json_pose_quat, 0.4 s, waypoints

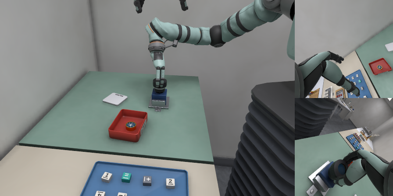R 413 -323 99, 0 0 -100, 14 99 0, 45, tips 10 9 104, 18 67 105, 3 66 105. L 462 -71 397, 0 0 -100, -100 0 0, 81, tips 13 10 103, 18 -89 104, 3 -90 105. Base. Camera 558 409 448, -11 -86 -49, -99 13 0
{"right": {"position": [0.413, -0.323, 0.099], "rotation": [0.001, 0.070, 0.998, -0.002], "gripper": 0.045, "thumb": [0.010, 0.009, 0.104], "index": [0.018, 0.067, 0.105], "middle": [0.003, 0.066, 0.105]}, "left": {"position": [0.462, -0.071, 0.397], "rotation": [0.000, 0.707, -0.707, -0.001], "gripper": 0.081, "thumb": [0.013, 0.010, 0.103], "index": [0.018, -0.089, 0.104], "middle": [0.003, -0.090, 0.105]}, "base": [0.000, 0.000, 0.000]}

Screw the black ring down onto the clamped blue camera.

{"right": {"position": [0.413, -0.322, 0.099], "rotation": [0.003, 0.227, 0.974, 0.001], "gripper": 0.030, "thumb": [0.016, 0.033, 0.100], "index": [0.017, 0.053, 0.103], "middle": [0.003, 0.057, 0.103]}, "left": {"position": [0.463, -0.071, 0.397]}}
